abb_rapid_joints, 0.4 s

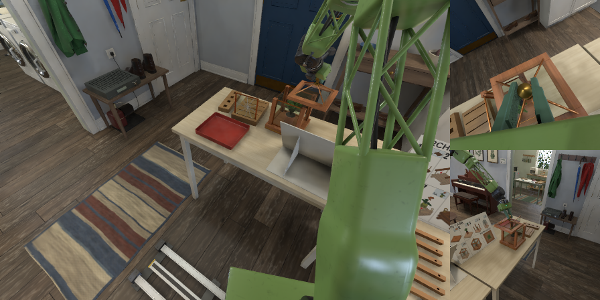R joints -4 34 102 105 -29 106, 970 -55 1087, 55 -43 -72, -62 -79 0, 23. Torso joints 635. Base. Camera 19 209 1556, 68 13 -73, 18 -98 0
MoveAbsJ [-3.6,34.2,101.9,104.5,-28.6,106.1], vmax, fine, tool0;
g_MoveTo 22.8;
Set_torso [634.9];
Set_base [0.0,0.0,0.0];

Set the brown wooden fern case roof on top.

MoveAbsJ [-6.1,36.2,99.6,105.6,-30.2,106.8], vmax, fine, tool0;
g_MoveTo 0.4;
Set_base [0.0,0.1,0.0];
